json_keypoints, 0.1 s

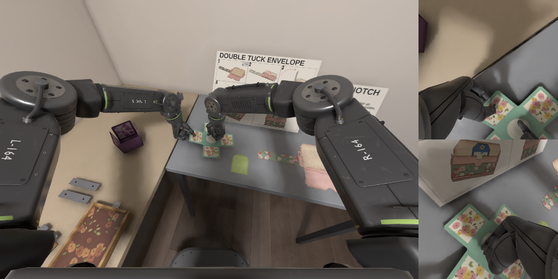R 586 1 20, 5 60 -80, 2 -80 -60, 0, tips 18 36 68, 15 37 103, 5 36 62, -8 33 56, -19 32 50. L 575 73 29, -6 -78 -63, -7 -62 78, 0, tips 13 -34 104, 20 -44 105, 6 -43 105, -8 -36 47, -19 -35 42. Base. Head 0 50. Camera 132 1 534, 64 0 -77, 0 -100 0
{"right": {"points": [579.9, -70.9, 115.8, 585.7, 9.0, 25.9, 586.1, -7.0, 13.9], "thumb": [17.7, 36.4, 67.6], "index": [15.2, 36.7, 103.3], "middle": [4.8, 36.3, 62.4], "ring": [-8.5, 33.4, 55.6], "little": [-18.9, 32.3, 50.3]}, "left": {"points": [582.3, 166.1, 104.2, 574.2, 66.5, 37.0, 575.6, 78.9, 21.4], "thumb": [12.7, -34.3, 104.0], "index": [20.1, -43.9, 105.4], "middle": [6.0, -43.2, 105.0], "ring": [-8.5, -36.1, 46.6], "little": [-18.6, -35.5, 42.5]}, "base": [0.0, 0.0, 0.000], "head": [0.002, 0.874]}

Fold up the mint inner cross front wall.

{"right": {"points": [579.9, -69.4, 102.0, 586.0, 10.5, 12.1, 586.4, -5.5, 0.1], "thumb": [17.8, 37.2, 67.9], "index": [15.1, 37.5, 103.2], "middle": [4.8, 36.2, 62.5], "ring": [-8.5, 33.4, 55.5], "little": [-18.3, 32.5, 50.8]}, "left": {"points": [582.6, 165.6, 104.6, 574.5, 66.0, 37.4, 575.9, 78.5, 21.8], "thumb": [13.7, -47.3, 98.9], "index": [18.4, -37.9, 103.2], "middle": [4.4, -36.7, 101.7], "ring": [-8.6, -35.8, 46.7], "little": [-18.3, -35.5, 42.6]}, "base": [0.2, 0.0, -0.001]}
